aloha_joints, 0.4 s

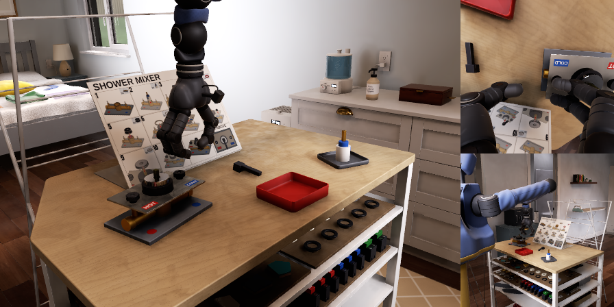R joints 104 18 -115 95 -68 10 80, 776 -7 117, 5 1 -100, 7 100 1, 48, tips 0 -36 158, 15 35 160, -15 34 160. Torso joints 744. Camera 233 694 420, 50 -80 -33, -85 -52 -4
[1.811, 0.308, -2.003, 1.650, -1.181, 0.171, 1.404, 0.31, 0.000, -0.036, 0.158, 0.015, 0.035, 0.160, -0.015, 0.034, 0.160, 0.744]

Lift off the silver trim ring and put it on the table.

[1.811, 0.171, -1.964, 1.530, -1.205, 0.248, 1.435, 0.31, 0.000, -0.036, 0.159, 0.015, 0.035, 0.160, -0.015, 0.034, 0.160, 0.744]
